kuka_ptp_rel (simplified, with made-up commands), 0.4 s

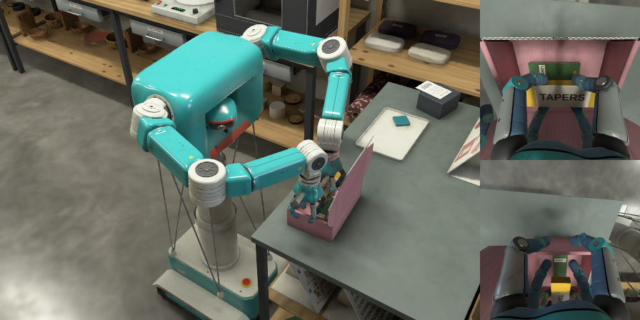R joints 83 40 -75 88 89 -87 -76, 495 -134 117, -1 -2 -100, -77 64 0, 44, tips 0 -29 123, 29 0 123, 0 29 123, -29 0 123. L joints 101 21 -96 74 107 -72 28, 482 4 109, 0 1 -100, -76 65 1, 53, tips 0 33 122, 33 0 122, 0 -34 123, -34 0 122. Torso joints 424. Base. Camera 1001 -1045 1206, -48 59 -65, 80 59 -6

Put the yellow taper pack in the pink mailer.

R: PTP_REL {A1 -0.03, A2 0.03, A3 0.01, A4 -0.02, A5 0.00, A6 0.02, A7 -0.06}
R: GRIP(44.6)
L: PTP_REL {A1 -0.75, A2 -0.59, A3 -0.28, A4 -0.46, A5 -0.58, A6 0.52, A7 0.06}
L: GRIP(38.3)
